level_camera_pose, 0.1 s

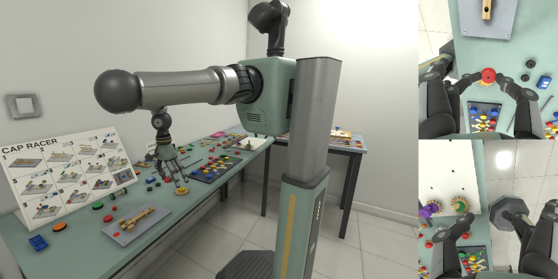R 365 348 1332, -1 100 0, 83 1 -55, 51, tips 0 -35 145, 23 100 131, 0 33 147, -23 102 129. L -174 361 719, 3 100 -2, -83 4 55, 22, tips 0 21 143, 23 -77 145, 0 -19 145, -23 -81 144. Base. Camera 460, 0 27 96, 100 1 0
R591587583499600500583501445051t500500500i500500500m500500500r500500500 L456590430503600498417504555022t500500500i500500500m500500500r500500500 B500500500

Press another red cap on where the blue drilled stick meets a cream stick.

Rt500500499i500502498r500499501 L458590432504600498417504555007t500464479m500549464r500501500
